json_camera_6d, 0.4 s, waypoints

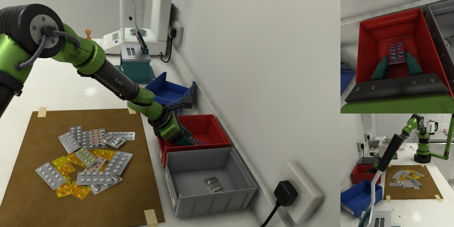R 56 85 768, 60 55 58, 22 59 -78, 48. Camera 539, 12 -81 -58
{"arm": {"position": [0.056, 0.085, 0.768], "rotation": [0.772, -0.592, -0.233, 0.217, 0.589, -0.779], "gripper": 0.048}}

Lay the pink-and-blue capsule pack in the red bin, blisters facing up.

{"arm": {"position": [0.046, 0.095, 0.773], "rotation": [0.913, -0.407, -0.039, 0.226, 0.582, -0.781], "gripper": 0.047}}
